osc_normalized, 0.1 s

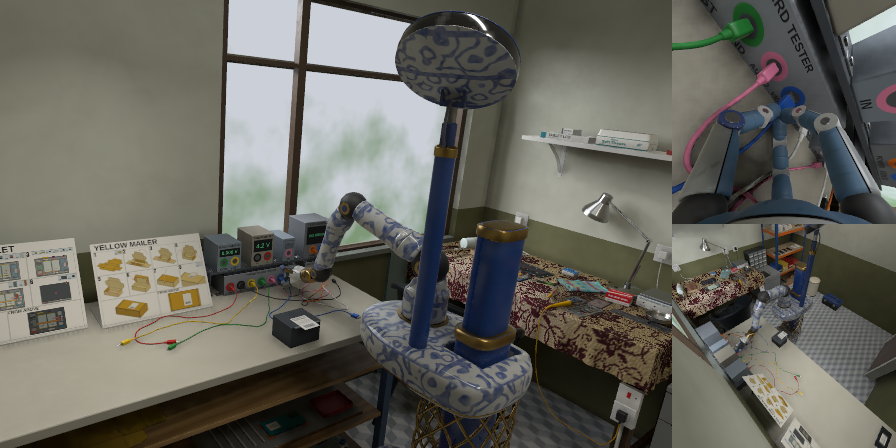R 743 66 40, 90 2 -45, 22 -88 42, 3, tips 0 -13 146, 3 1 143, -13 1 144. Base. Camera -876 1141 818, 75 -61 -26, -61 -79 9

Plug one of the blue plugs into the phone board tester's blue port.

[-0.001, 0.000, 0.010, 0.000, 0.000, 0.000, 1.00, 0.000, 0.000, 0.000, 0.000, 0.000, 0.000, 0.000, 0.000, 0.000, 0.000, 0.000, 0.000]
